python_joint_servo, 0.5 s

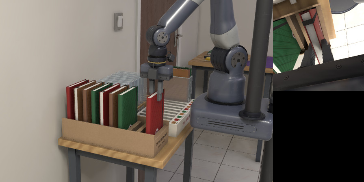R joints -46 20 115 0 45 136, 276 224 200, 0 0 -100, -100 0 0, 17. Torso joints 541. Base. Camera -142 1338 564, 39 -88 -28, -91 -41 2
arm.servo_j([-0.804, 0.343, 2.015, -0.004, 0.782, 2.375])
arm.gripper.move(0.017)
torso.move(0.541)
base.move(0.000, 0.000, 0.000)

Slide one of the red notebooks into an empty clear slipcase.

arm.servo_j([-0.805, 0.126, 1.869, -0.004, 1.147, 2.375])
arm.gripper.move(0.012)
